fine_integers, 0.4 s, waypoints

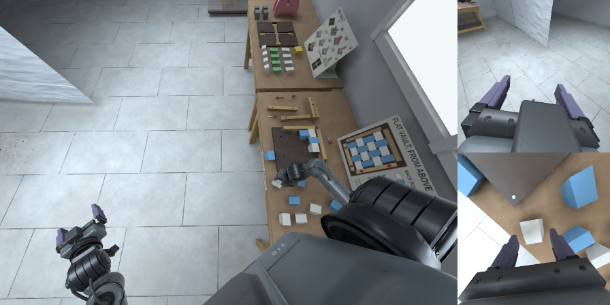R 157 -367 70, -1 -1 -100, -91 -41 1, 63. L 484 392 356, 86 25 -44, 20 -96 -17, 94. Base. Head -36 69. Camera 205 -33 926, 29 -21 -93, -59 -81 0
15707,-36675,6972,26349,-16969,-29,6327,48430,39192,35584,-24644,-1142,-15012,9400,0,0,0,-6320,12000

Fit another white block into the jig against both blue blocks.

16093,-36464,4136,26319,-17092,81,6384,48458,39155,35601,-24644,-1141,-15020,9400,-3,8,1,-6320,12000
